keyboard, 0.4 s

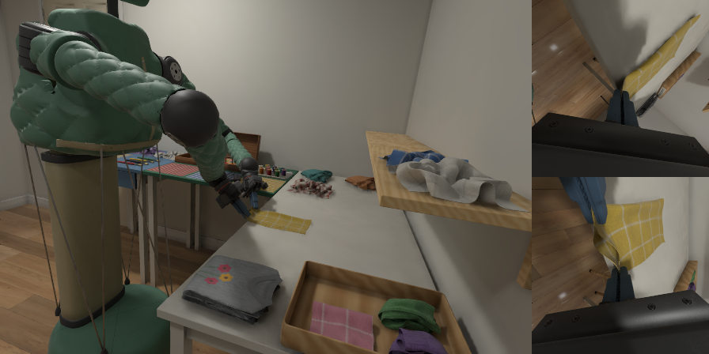R -41 412 997, 69 69 -22, 63 -72 -29, 2. L -13 413 1087, 20 63 -75, 44 -74 -50, 2. Base. Camera 1213, 2 25 97, 100 -8 0

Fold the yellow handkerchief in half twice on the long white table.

R> a4 f4 w2 z3 L> a3 f4 w2 x2
